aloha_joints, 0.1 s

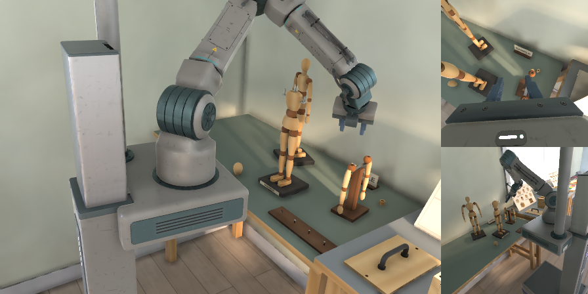R joints -38 46 -66 119 96 68 -120, 586 -4 281, 47 40 -79, 64 -77 0, 46. Torso joints 582. Base. Camera -262 -812 703, 41 81 -41, 90 -44 4
[-0.659, 0.799, -1.155, 2.079, 1.671, 1.179, -2.100, 0.42, 0.582, 0.000, 0.000, 0.000]

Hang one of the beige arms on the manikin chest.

[-0.653, 0.864, -1.122, 2.071, 1.803, 1.094, -2.022, 0.42, 0.582, 0.000, 0.000, 0.000]
